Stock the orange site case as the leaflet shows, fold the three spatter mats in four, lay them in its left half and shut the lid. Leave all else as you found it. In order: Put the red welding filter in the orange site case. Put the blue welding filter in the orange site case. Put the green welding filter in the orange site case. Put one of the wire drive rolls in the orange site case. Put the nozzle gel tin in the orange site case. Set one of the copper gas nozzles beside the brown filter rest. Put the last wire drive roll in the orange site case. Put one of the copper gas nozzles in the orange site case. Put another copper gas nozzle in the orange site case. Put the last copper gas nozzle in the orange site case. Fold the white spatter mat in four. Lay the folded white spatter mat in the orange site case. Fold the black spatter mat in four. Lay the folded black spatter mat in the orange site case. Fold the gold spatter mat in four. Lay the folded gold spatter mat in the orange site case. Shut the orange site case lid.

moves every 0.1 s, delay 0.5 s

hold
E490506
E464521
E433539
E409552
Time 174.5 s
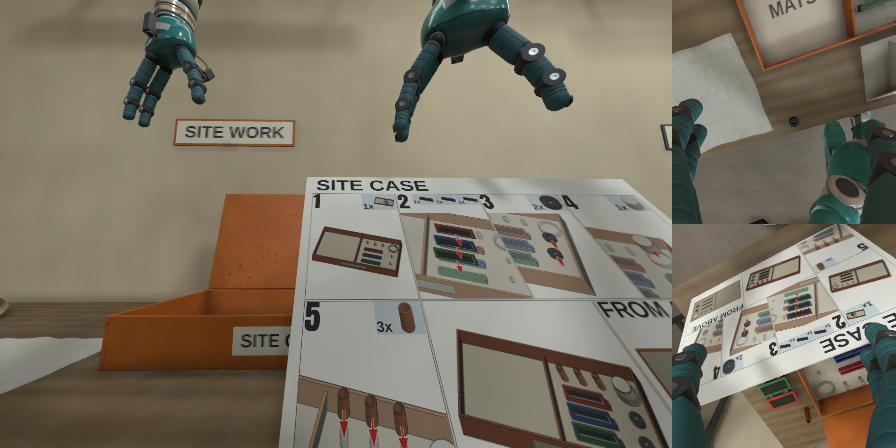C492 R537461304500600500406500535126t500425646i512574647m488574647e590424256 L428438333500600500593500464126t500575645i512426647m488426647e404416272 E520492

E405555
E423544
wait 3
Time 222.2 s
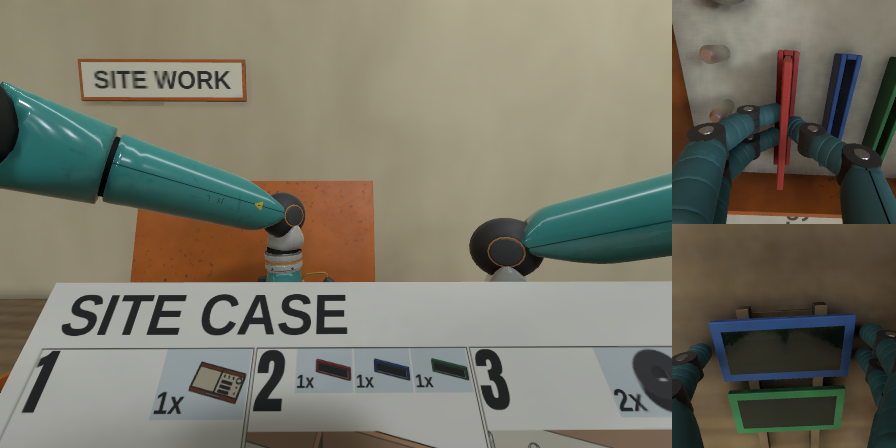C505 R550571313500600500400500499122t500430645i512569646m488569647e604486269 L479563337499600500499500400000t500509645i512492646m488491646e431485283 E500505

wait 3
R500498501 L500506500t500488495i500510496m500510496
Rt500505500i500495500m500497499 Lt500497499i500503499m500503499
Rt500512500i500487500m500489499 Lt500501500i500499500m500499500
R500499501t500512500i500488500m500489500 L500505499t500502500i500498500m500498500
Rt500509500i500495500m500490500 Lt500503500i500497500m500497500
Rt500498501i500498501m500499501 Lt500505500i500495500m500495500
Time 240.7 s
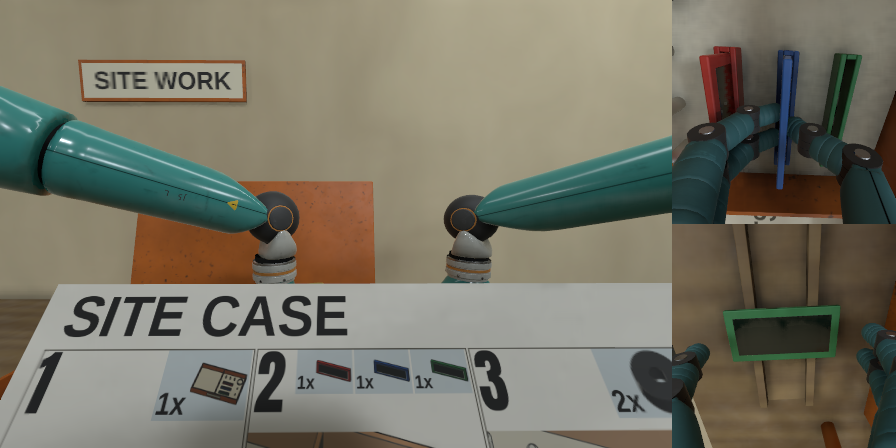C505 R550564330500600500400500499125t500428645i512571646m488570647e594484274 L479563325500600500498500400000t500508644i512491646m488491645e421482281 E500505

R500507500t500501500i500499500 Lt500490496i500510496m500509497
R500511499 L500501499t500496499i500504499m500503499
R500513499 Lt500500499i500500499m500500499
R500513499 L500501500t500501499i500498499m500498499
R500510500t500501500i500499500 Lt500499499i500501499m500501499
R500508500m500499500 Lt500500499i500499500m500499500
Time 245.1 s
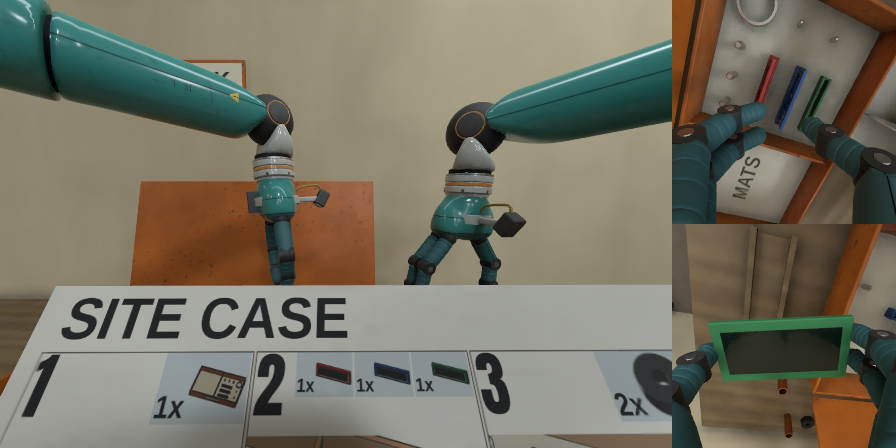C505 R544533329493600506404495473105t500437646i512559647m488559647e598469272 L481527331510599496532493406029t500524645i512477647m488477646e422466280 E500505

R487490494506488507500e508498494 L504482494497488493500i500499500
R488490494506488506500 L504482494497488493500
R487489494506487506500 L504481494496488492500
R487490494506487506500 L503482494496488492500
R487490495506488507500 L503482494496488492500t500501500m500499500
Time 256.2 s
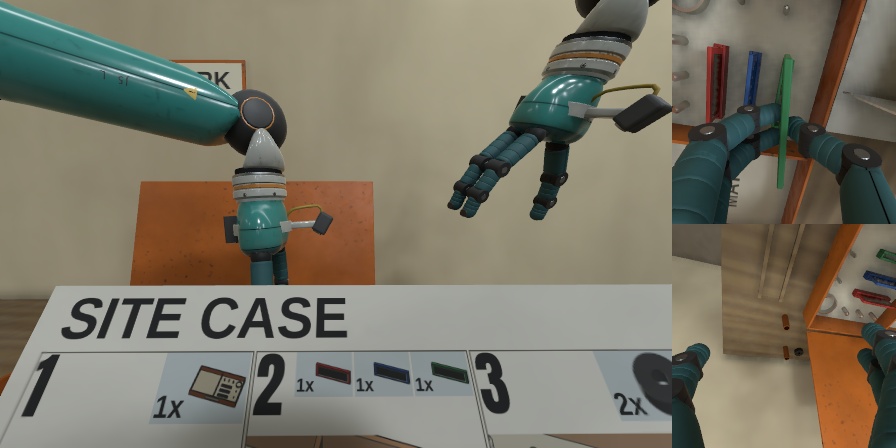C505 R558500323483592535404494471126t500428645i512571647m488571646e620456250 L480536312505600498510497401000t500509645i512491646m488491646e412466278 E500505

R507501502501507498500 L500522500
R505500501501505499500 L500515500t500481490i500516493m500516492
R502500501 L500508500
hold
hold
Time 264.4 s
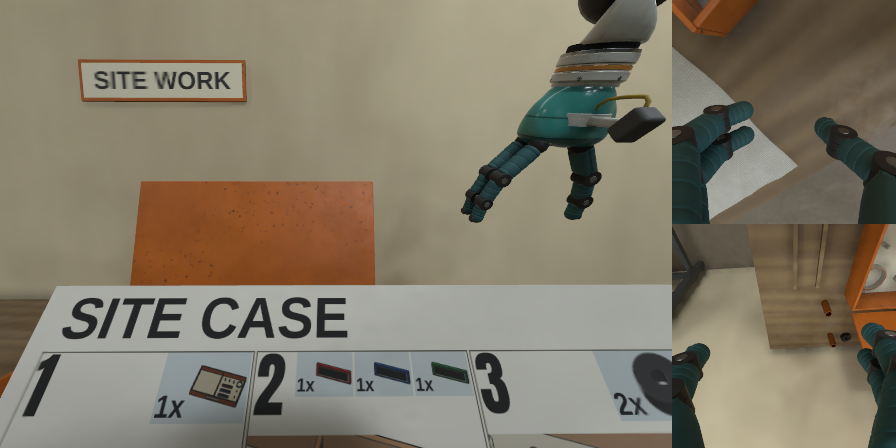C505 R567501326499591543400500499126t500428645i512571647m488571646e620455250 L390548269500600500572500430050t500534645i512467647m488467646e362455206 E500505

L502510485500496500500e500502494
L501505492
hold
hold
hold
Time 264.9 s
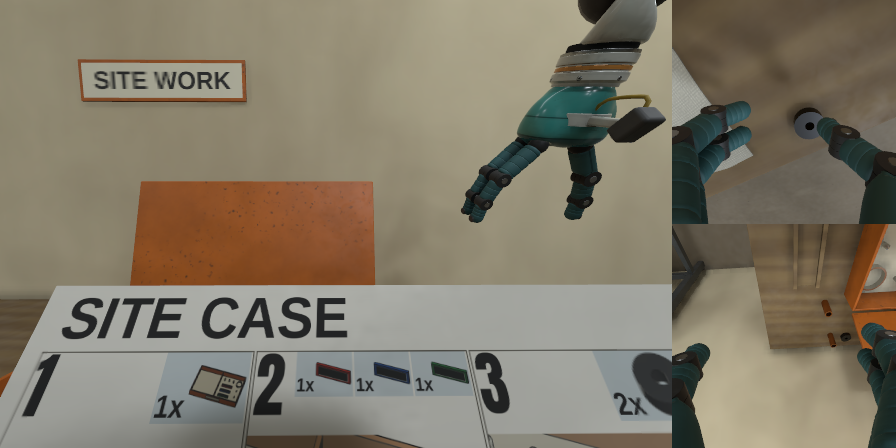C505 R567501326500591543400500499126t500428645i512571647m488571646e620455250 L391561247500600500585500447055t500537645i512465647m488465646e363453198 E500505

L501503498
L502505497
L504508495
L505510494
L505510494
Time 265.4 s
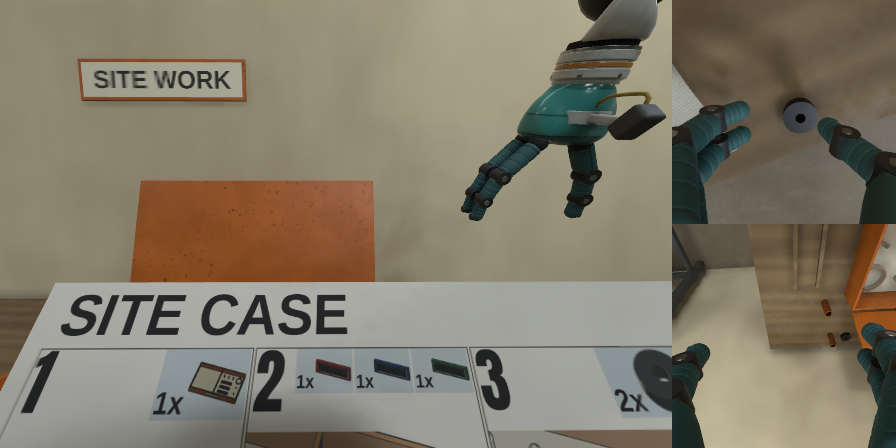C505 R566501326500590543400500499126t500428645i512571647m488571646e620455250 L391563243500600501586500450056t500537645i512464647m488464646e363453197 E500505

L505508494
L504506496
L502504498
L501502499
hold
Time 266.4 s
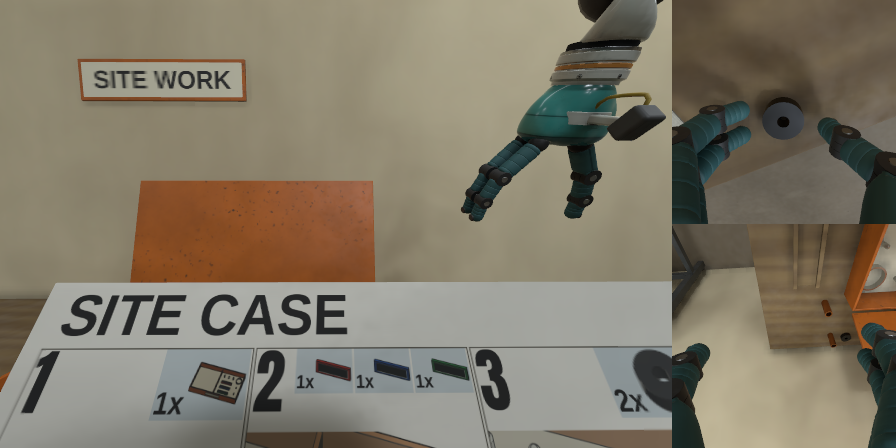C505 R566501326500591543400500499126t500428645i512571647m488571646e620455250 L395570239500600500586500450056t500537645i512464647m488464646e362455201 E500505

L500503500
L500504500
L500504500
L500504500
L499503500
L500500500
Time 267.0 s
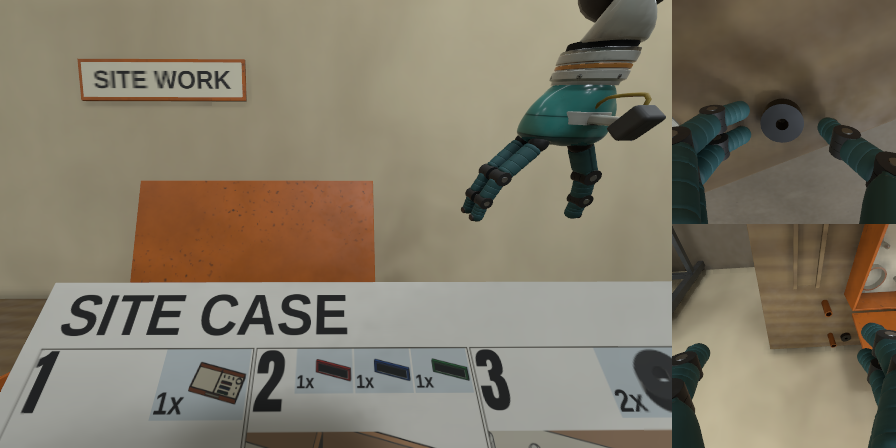C505 R567501326500591542400500499126t500428645i512571647m488571646e620455250 L395571239500600500586500450056t500537645i512464647m488464646e362456202 E500505

hold
hold
hold
hold
hold
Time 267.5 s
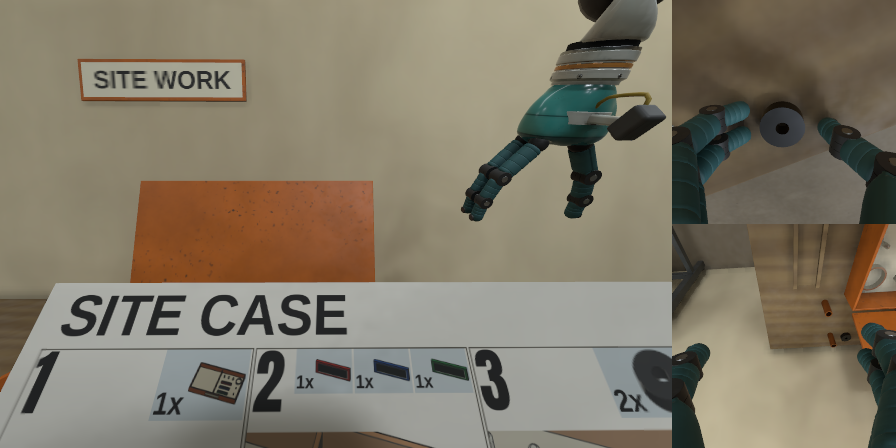C505 R567501326500590543400500499126t500428645i512571647m488571646e620455250 L395572239500600501586500450056t500537645i512464647m488464646e361457203 E500505

L500500500
L500499500t500496500i500504500m500504500
Lt500488500i500512500m500512500
Lt500488500i500512500
Lt500488500i500513500m500512500
Lt500488500i500513500m500512500
Lt500498500i500502500m500501500
Lt500494497i500503498m500503498
Lt500489495i500507496m500507497
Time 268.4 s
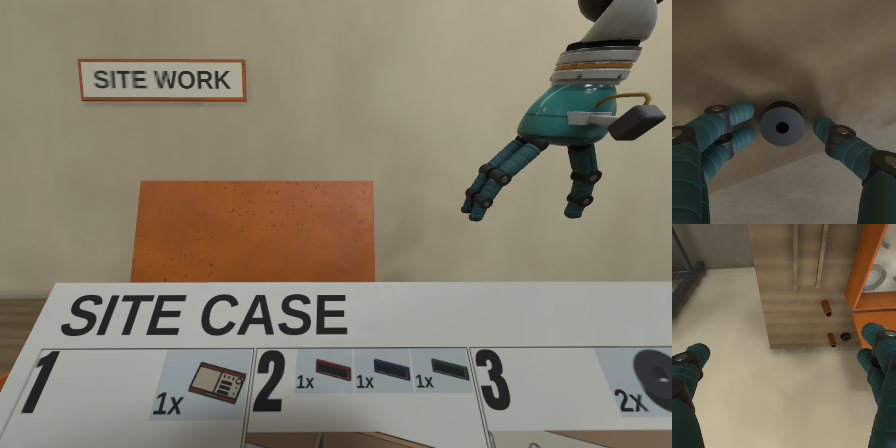C505 R566501326500591543400500499126t500428645i512571647m488571646e620455250 L395572239500600500586500450043t500530646i512470647m488471647e361457203 E500505

Lt500487495i500509496m500509497
Lt500487496i500511497m500511497
hold
hold
L498491503i500510497
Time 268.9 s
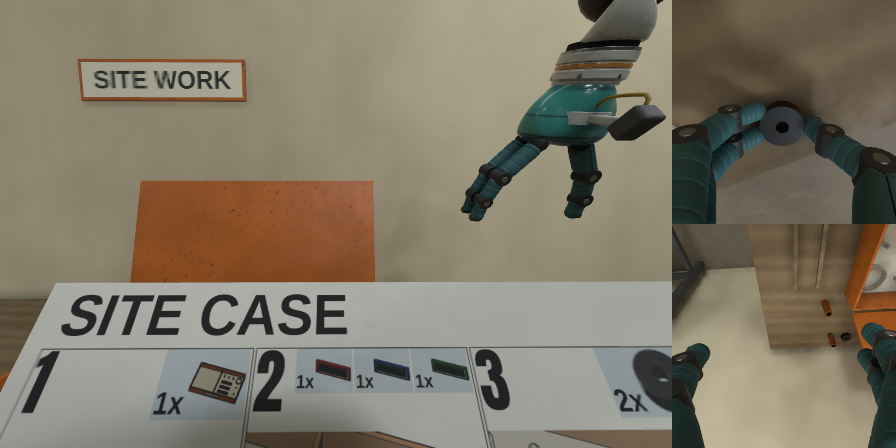C505 R567501326500591543400500499126t500428645i512571647m488571646e620455250 L395572239500600500586500450030t500524646i512477647m488477647e361456203 E500505

L496481507499501500500
L496472515499504500500
L497467522500506500500
L500469531500508500500
L503474537500510500500
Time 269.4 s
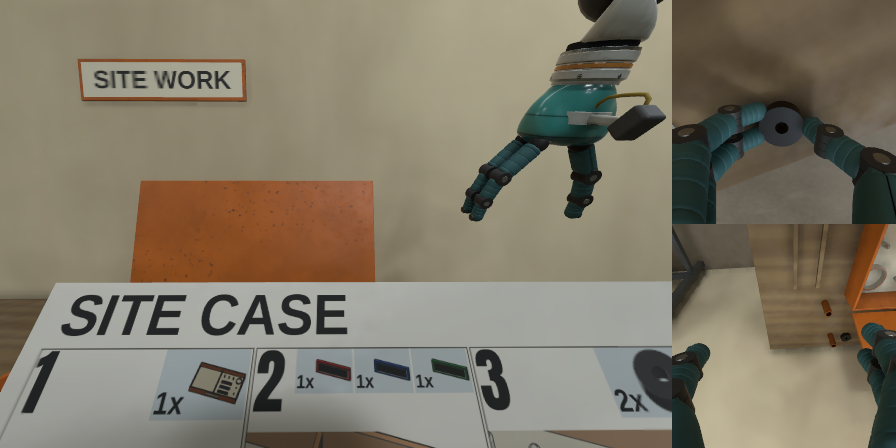C505 R567501326500591543400500499126t500428645i512571647m488571646e620455250 L395572239500600500586500450028t500523645i512478646m488477646e361457203 E500505

L504478540500511500500
L504478540500511500500
L505478540500512500500
L507479540500512500500
L513483539500511500500
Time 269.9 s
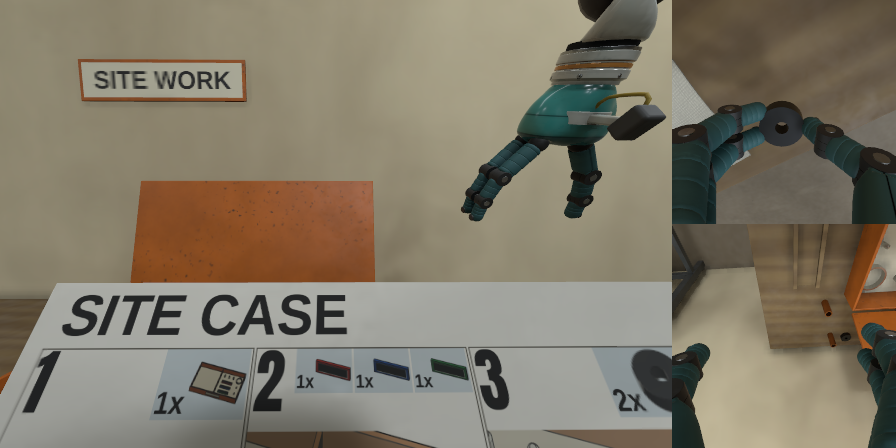C505 R567501326500590543400500499126t500428645i512571647m488571646e620455250 L393558249500600500582500443028t500523645i512478646m488477646e363453198 E500505

L519487537500511500500
L525491535500512500500e507506539
L530493533501512500500e511504541
L532495533501512500500
L532495533501512500500
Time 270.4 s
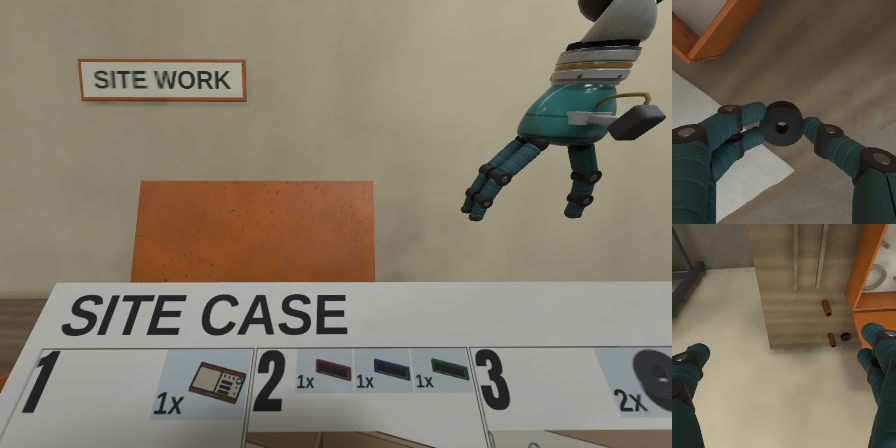C505 R567501326500590543400500499126t500428645i512571647m488571646e620455250 L397545273500600499566500425028t500523645i512478646m488477646e362456211 E500505

L532495533500513500500
L533495532500513500500
L533495532500512500500
L533494533501512500500
L533495530501512500500
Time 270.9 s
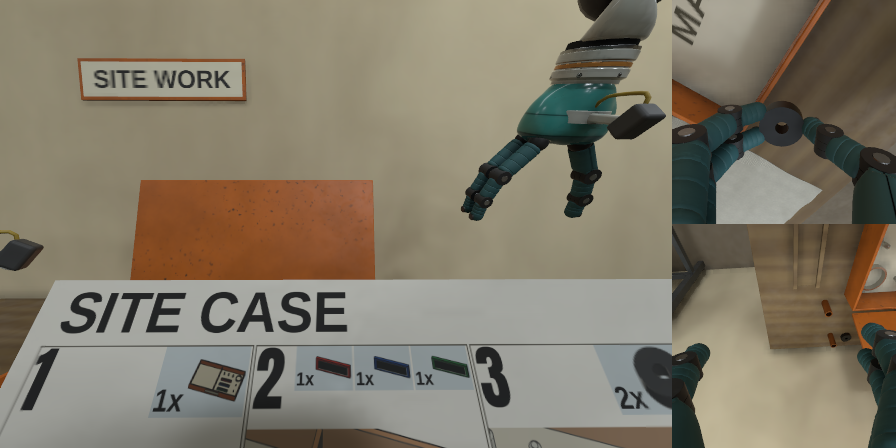C505 R566500326500591543400500499126t500428645i512571647m488571646e620455250 L412540291500600500548500412028t500523645i512478646m488477646e367459233 E500505

L535497526501511500500e528502530
L538498519500508500500
L542500511500507500500
L545503505500506500500
L546503502501505500500
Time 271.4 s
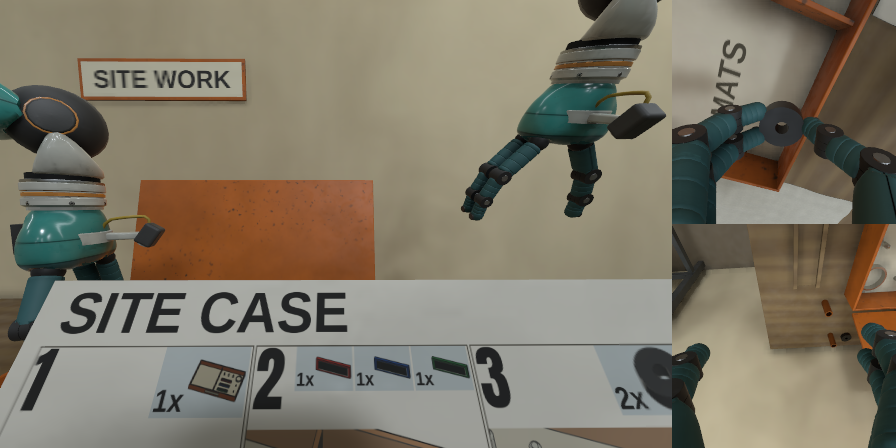C505 R566500326500591543400500500126t500428645i512571647m488571646e620455250 L430538309499600500526500403028t500523645i512478646m488477646e378463254 E500505

L546503502501504499500
L546503501500504499500
L546503501500505500500e535502517
L546503501500505500500e537501516
L545505501500504500500
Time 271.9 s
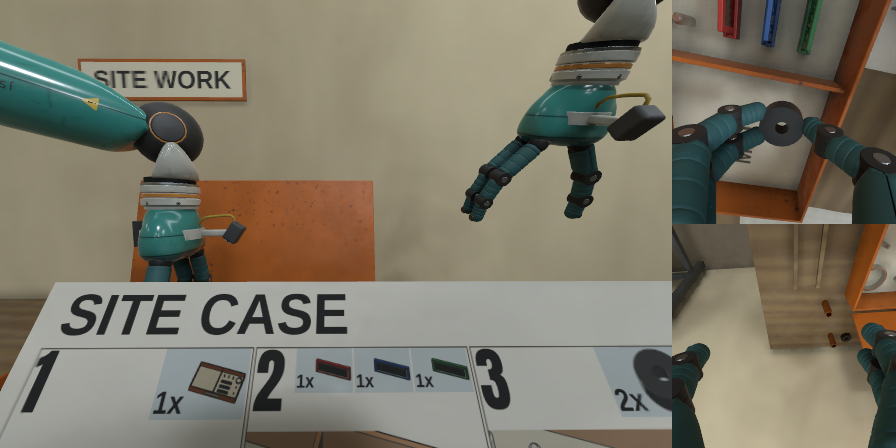C505 R567501326500591542400500500126t500428645i512571647m488571646e620455250 L452538316499600499512499401028t500523645i512478646m488477646e394465268 E500505

L544509501500503500500
L543513501501502500500
L541517500
L535519499500501499500
L529518499
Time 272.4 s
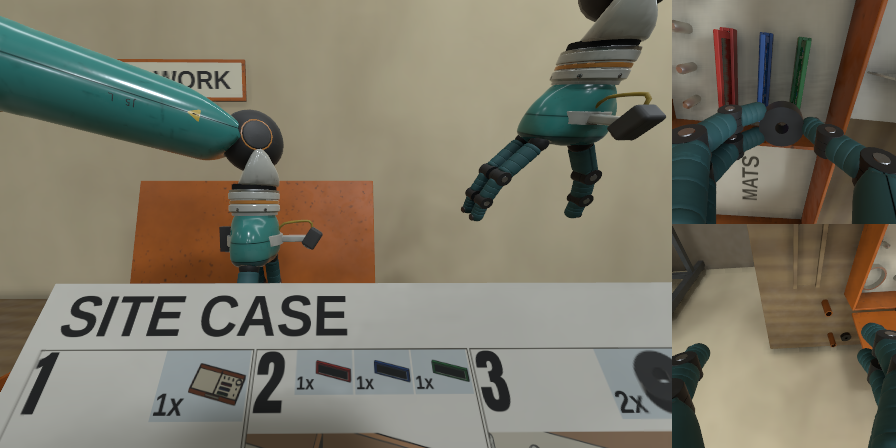C505 R567501326500591543400500499126t500428645i512571647m488571646e620455250 L477540317499600499503499400028t500523645i512478646m488477646e412467278 E500505

L522514500
L515509500
L508504500
hold
L500500500
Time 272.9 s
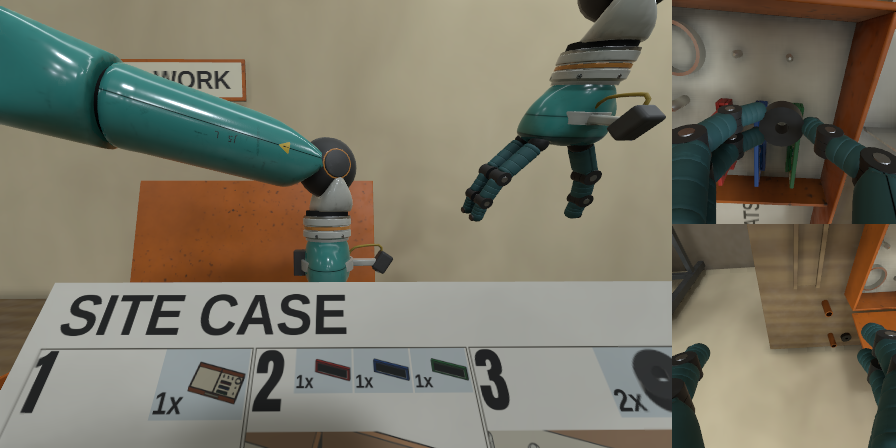C505 R567501326500591542400500500126t500428645i512571647m488571646e620455250 L497547317499600500500500400028t500523645i512478646m488477646e432474283 E500505

hold
hold
L502502499
L504506499
L507510498
L509513497
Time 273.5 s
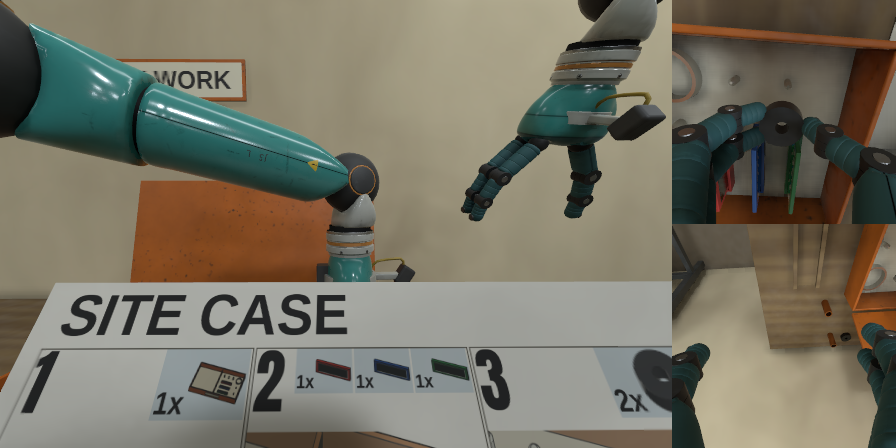C505 R566501326500591543400500499126t500428645i512571647m488571646e620455250 L504552317500600500500500400028t500523645i512478646m488477646e439477284 E500505

L508514497
L506515498
L503514500
L501512500
L500509500
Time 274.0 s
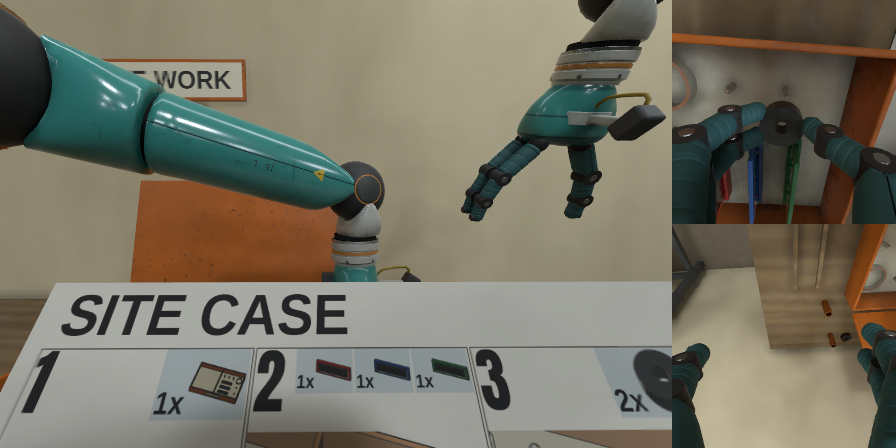C505 R567501326500591542400500499126t500428645i512571647m488571646e620455250 L507555316500600500500500400028t500523645i512478646m488477646e440478284 E500505

L500506500
L500503500
hold
hold
L500500500
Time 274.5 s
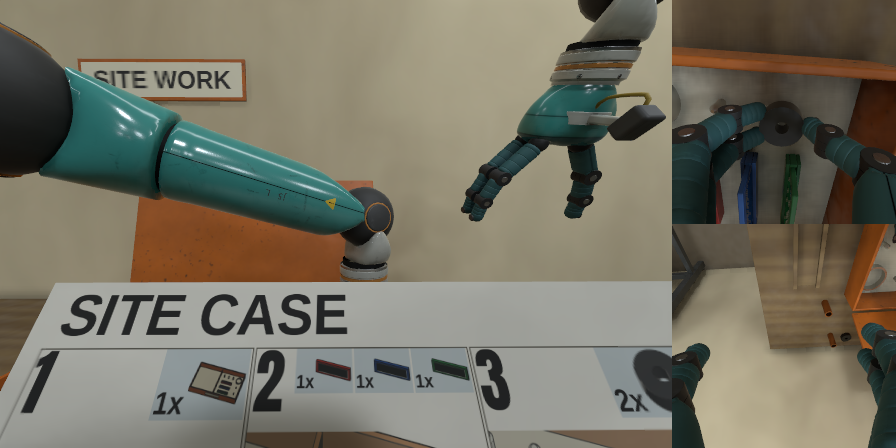C505 R567501326500591542400500499126t500428645i512571647m488571646e620455250 L509563315500600500500500400028t500523645i512478646m488477646e444483283 E500505

L500502500
L500503500
L500504499
L500504500
L500504500
L500503500
L500504500
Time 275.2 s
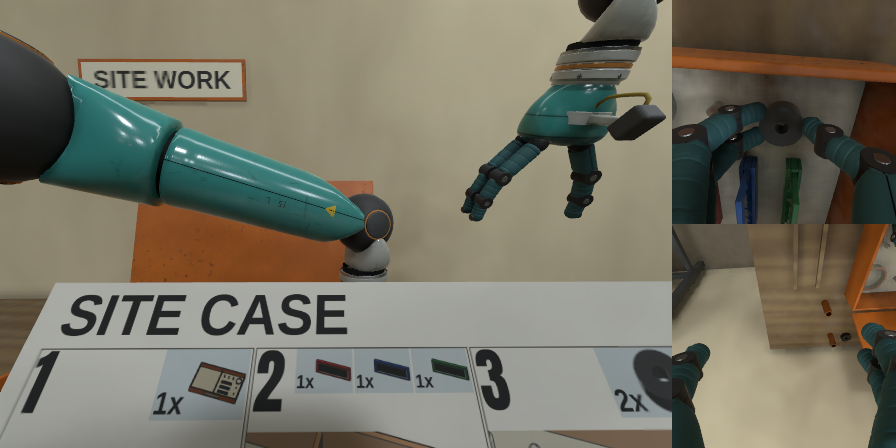C505 R567501326500591543400500499126t500428645i512571647m488571646e620455250 L509564315500600500500500400028t500523645i512478646m488477646e444484283 E500505

L500504500
L500504500
L500503500
L499503500
L499504500
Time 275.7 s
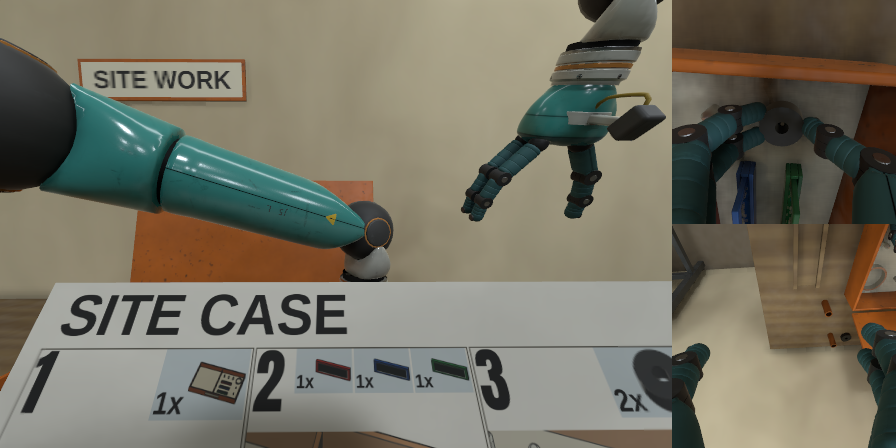C505 R567501326500591542400500499126t500428645i512571647m488571646e620455250 L509566315500600500500500400028t500523645i512478646m488477646e444486283 E500505

L500504500
L500504500
L499504500
L499504500
L499505500
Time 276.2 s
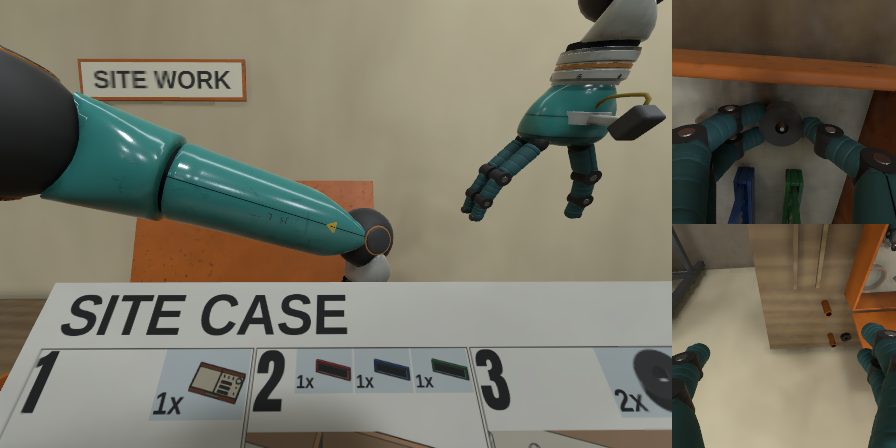C505 R567501326500591542400500499126t500428645i512571647m488571646e620455250 L509568315500600500500500400028t500523645i512478646m488477646e445487283 E500505

L499506500
L500500500
hold
hold
hold
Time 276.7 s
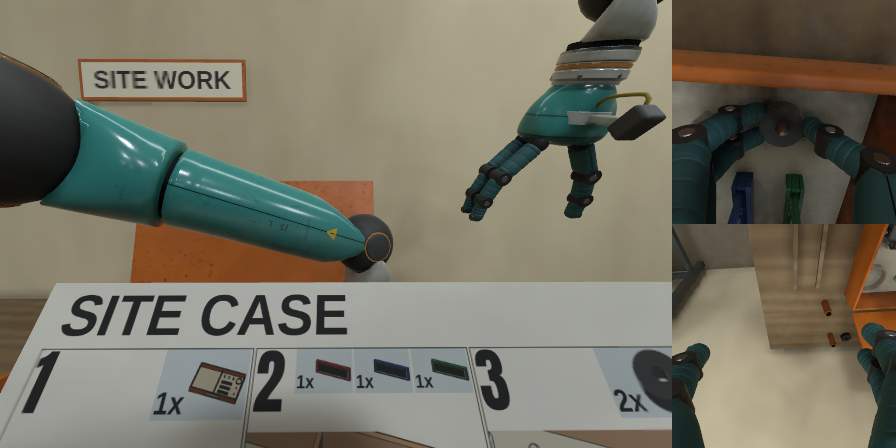C505 R567501326500590543400500499126t500428645i512571647m488571646e620455250 L509570315500600500500500400028t500523645i512478646m488478646e445488283 E500505

hold
hold
L499500500
hold
Lt500493498i500505499m500506499
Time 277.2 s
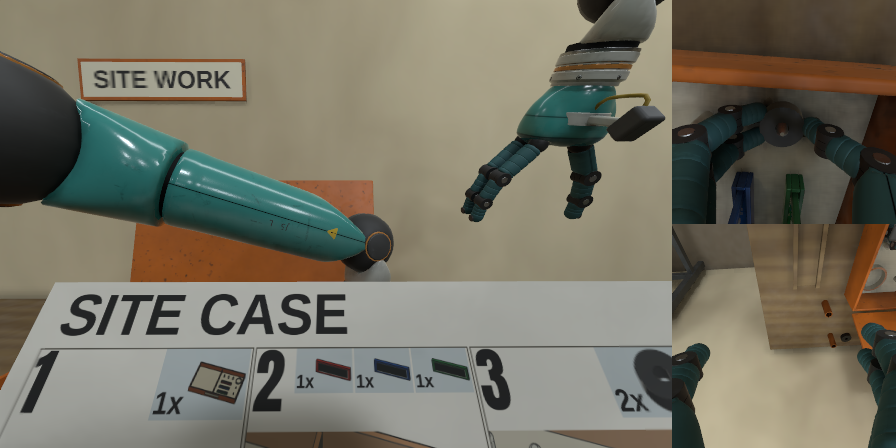C505 R566501326500591542400500499126t500428645i512571647m488571646e620455250 L509570315500600500500500400028t500523645i512478646m488478646e445488283 E500505

Lt500499500i500501500m500501500
Lt500501500i500499500m500499500
Lt500503500i500498500m500497500
L500500500t500503500i500496500m500496500
Lt500505500i500495500m500495500
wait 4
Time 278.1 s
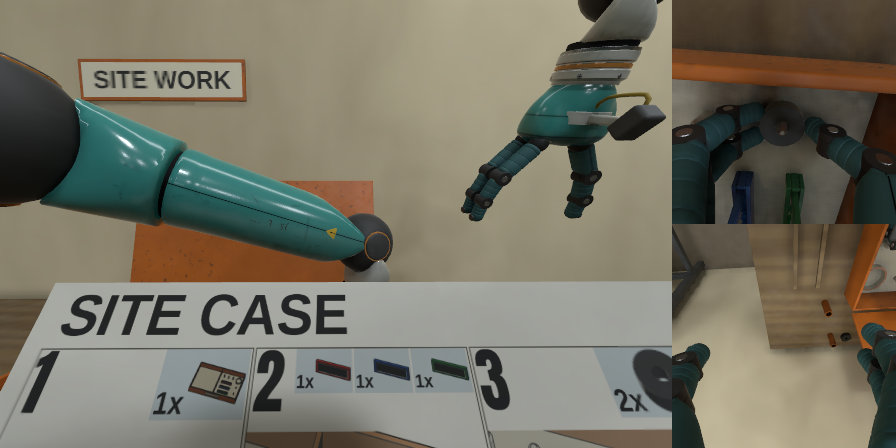C505 R567501326500591543400500499126t500428645i512571647m488571646e620455250 L509570315500600500500500400032t500525646i512476647m488476646e445488283 E500505

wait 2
L500490500t500501500i500499500m500499500
L500479500t500502500i500498500m500498500
L500466500
L499458500500499500500t500503500i500497500m500497500
L494458501500497500500t500502500m500498500
L488465500501495500500t500503500i500497500m500497500
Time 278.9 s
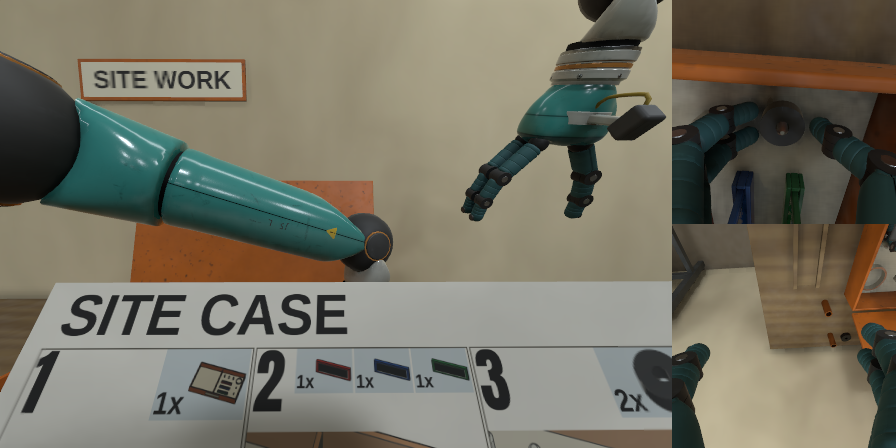C505 R567501326500591543400500499126t500428645i512571647m488571646e620455250 L509570315500600500500500400042t500530646i512471647m488471646e445488283 E500505

L477474501502491500500
L469481502503487499500t500503500i500497500m500497500
L464486502503485499500
L463487501503485499500t500503500i500496500m500497500
L463487501503484499500i500497500
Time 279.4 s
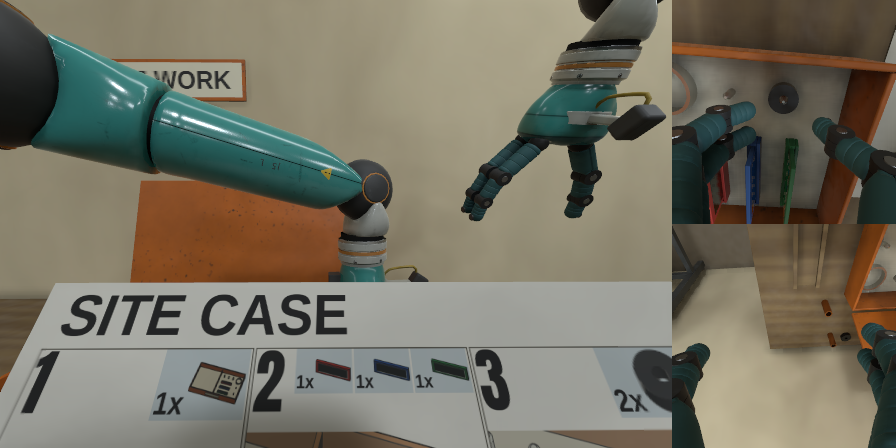C505 R567501326500590543400500499126t500428645i512571647m488571646e620455250 L508552315500600501502501400048t500533646i512469647m488468646e441477284 E500505

L463487502503484499500t500503500i500496500m500496500
L463487502503484499500m500497500
L463487502503485499500t500503500i500497500m500496500
L463488502503485499500
L464488502504484499500t500503500i500497500m500497500
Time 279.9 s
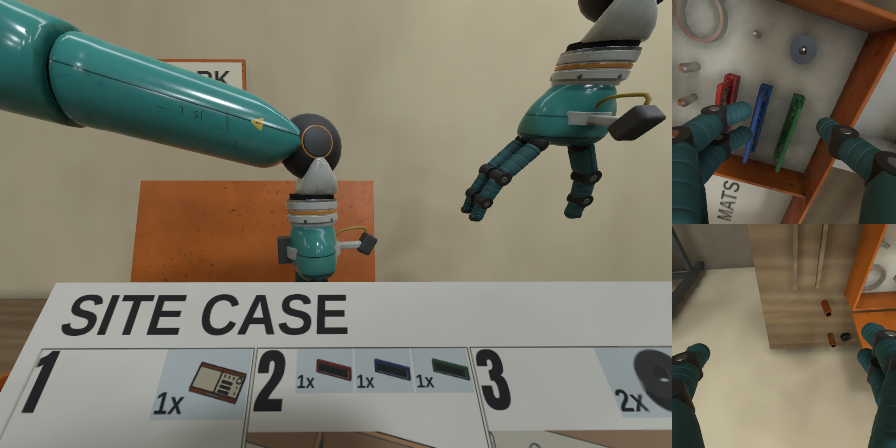C505 R567501326499591542400500499126t500428645i512571647m488571646e620455250 L493542316501600506522506403053t500536646i512466647m488465646e423469282 E500505

L465490502504484498500e473489483
L466491501503485497500t500503500i500498500m500498500
L468494501503485497500
L470496501503485496500t500502500i500498500m500498500
L471498501503485496500
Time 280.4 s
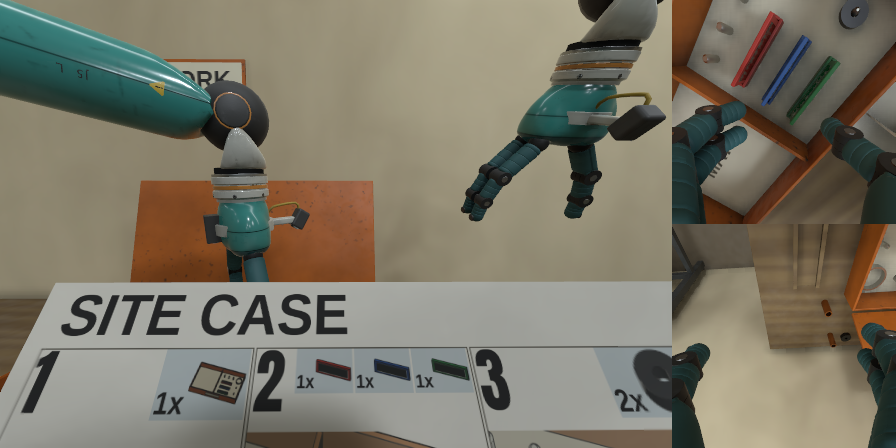C505 R567501326499591543400500499126t500428645i512571647m488571646e620455250 L471534318501599513552511415062t500540646i512461647m488461646e405464275 E500505

L471498501503485496500t500502500i500498500m500498500
L471498501503485495500
L471497500503485495500t500502500i500498500m500498500
L471498500503485496500
L471498501503485496500t500502500i500498500m500498500
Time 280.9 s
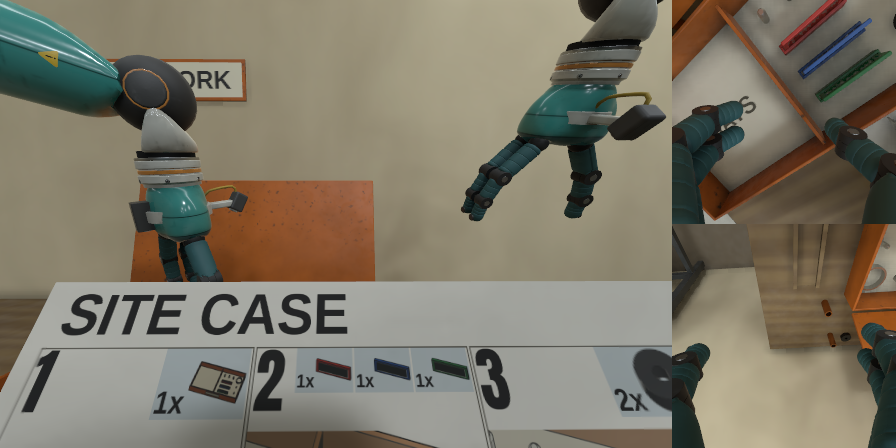C505 R567501326499591543400500499126t500428645i512571647m488571646e620455250 L453530319502598520575512435068t500543646i512458647m488458646e391460265 E500505

L471498501503485495500
L471497501503485495500t500502500i500498500m500498500
L471497501503485495500
L471498501503485496500t500502500i500498500m500498500
L471498501504485496500e490496481
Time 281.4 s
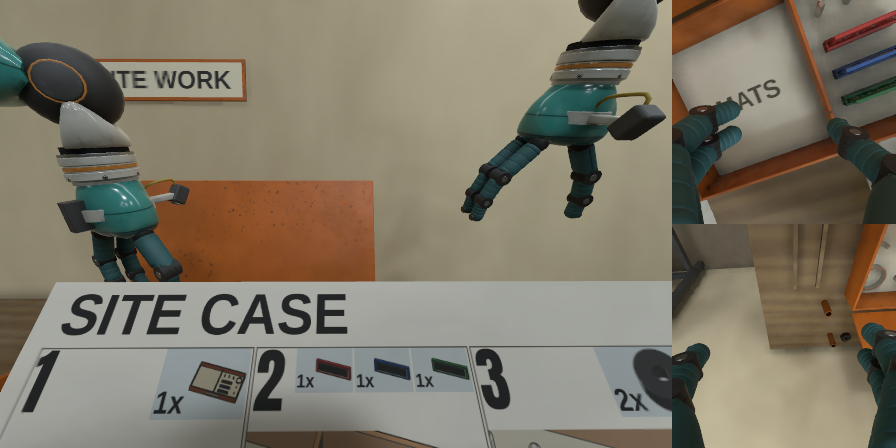C505 R567501326499590543400500499126t500428645i512571647m488571646e620455250 L437529319504596527591508460072t500545646i512456647m488456646e380460254 E500505

L471498500504485496500t500502500i500498500m500498500e491495481
L471497500503485495500t500501500
L472498500503485495500t500501500i500498500m500498500
L475498501503486496500t500501500
L479498501502489497500
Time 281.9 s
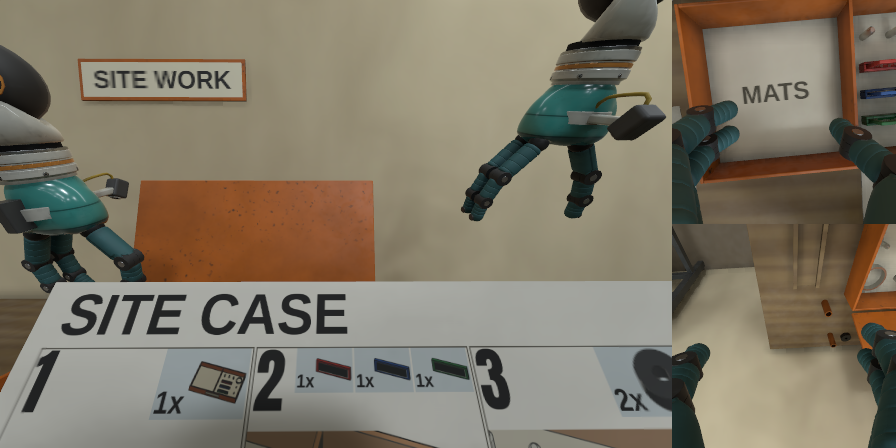C505 R567501326499591543400500499126t500428645i512571647m488571646e620455250 L423527320504594533599501484076t500547646i512454647m488454646e372460243 E500505

L484499501502492498500
L488500500501494498500
L494500500501497499500
hold
hold
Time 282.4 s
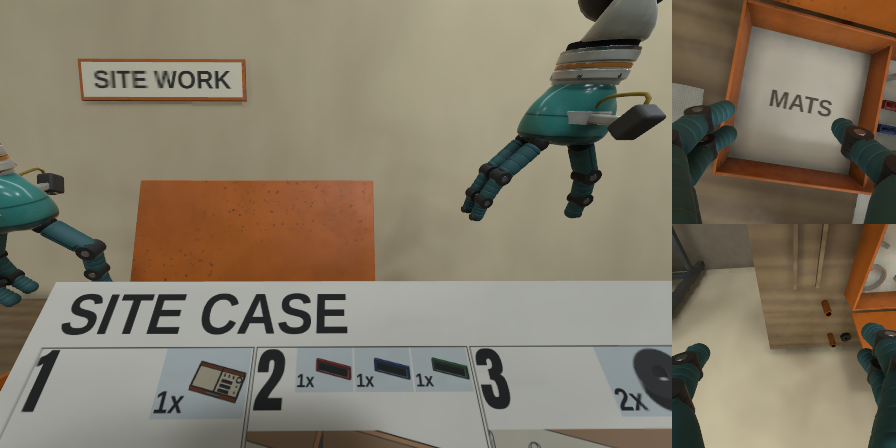C505 R567501326500591543400500499126t500428645i512571647m488571646e620455250 L407526320502592540599492515080t500549646i512452647m488452646e367458234 E500505

hold
B500502499
B499506497
B497510495
B496515493
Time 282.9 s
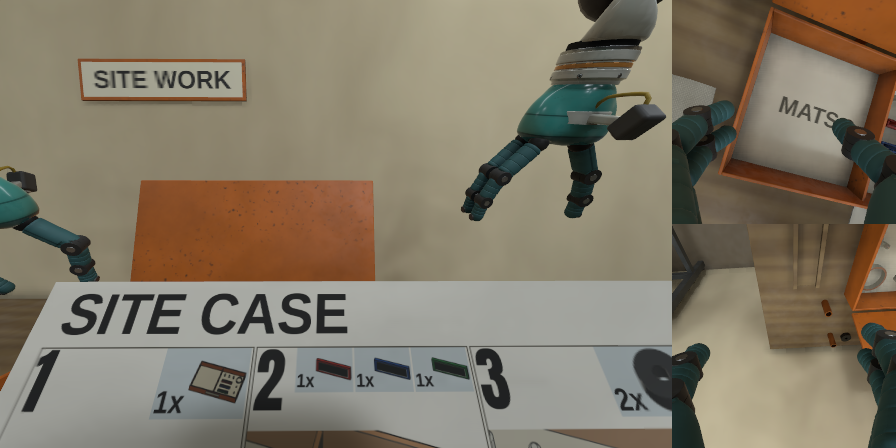C505 R567501326500591543400500499126t500428645i512571647m488571646e620455250 L401526321500591542597489523081t500550646i512452647m488451646e366458231 E500505

B496519491
B496522489
B495525487
B494529485
B493532484
B492534484
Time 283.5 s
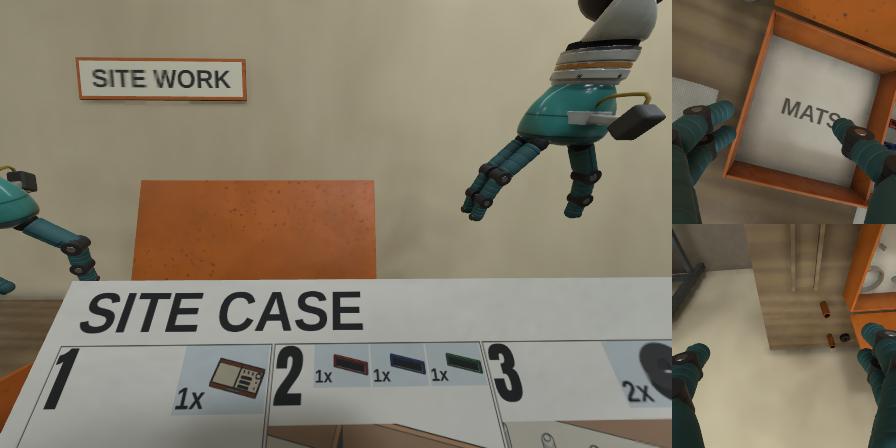C505 R566501326499591542400500499126t500428645i512571647m488571646e620455250 L401526321500591542597489523081t500550646i512452647m488451646e366458231 E500505

B492535483
B492536481
B493537481
B492538481
B492539481
